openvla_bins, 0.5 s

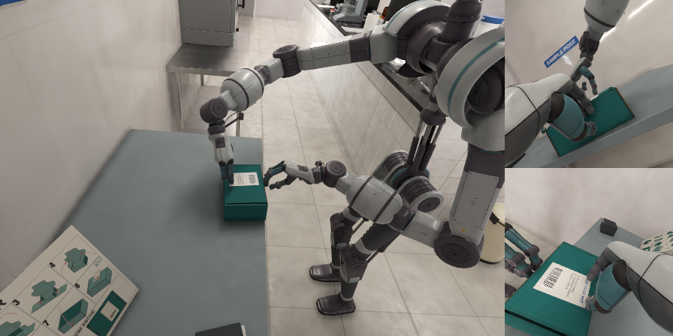R -84 30 1045, 12 78 61, 9 60 -79, 19, tips 8 30 152, 23 84 154, 9 55 93. L 72 61 1097, -77 52 36, 63 57 53, 19, tips 22 -38 153, 30 -78 155, 6 -77 154. Base. Camera 1575, 8 -77 -63

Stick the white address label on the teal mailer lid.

162 128 131 128 128 128 32 134 127 128 128 128 128 128 128 128 128 128 128 128 128 128 43 128 128 128 128 128 128 128 128 128 128 128 128
